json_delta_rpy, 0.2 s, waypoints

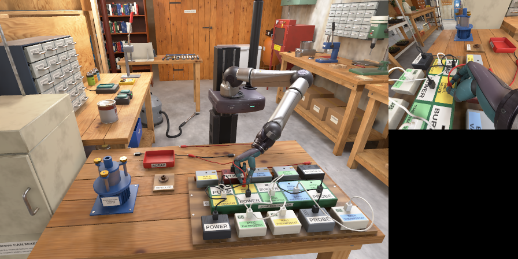R 605 -117 78, 61 -17 -77, -25 -97 2, 1, tips 18 35 124, 17 56 125, 7 45 63, -10 43 56, -22 42 51. Base. Camera 1284 -421 670, -88 14 -45, 16 99 -1

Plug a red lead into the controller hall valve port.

{"arm": {"position": {"x": 1.3, "y": 0.9, "z": -6.8}, "rotation": {"roll": 0.1, "pitch": 0.6, "yaw": 0.7}, "grip": 0.00, "thumb": {"thumb_x": 0.0, "thumb_y": 28.1, "thumb_z": -12.5}, "index": {"index_x": 4.7, "index_y": -27.9, "index_z": -14.1}, "middle": {"middle_x": 0.0, "middle_y": 0.1, "middle_z": 0.0}, "ring": {"ring_x": -0.1, "ring_y": 0.2, "ring_z": -0.1}, "little": {"little_x": 0.5, "little_y": -1.0, "little_z": 0.8}}, "base": {"forward": 0.4, "left": -0.4, "turn_left": 0.0}}
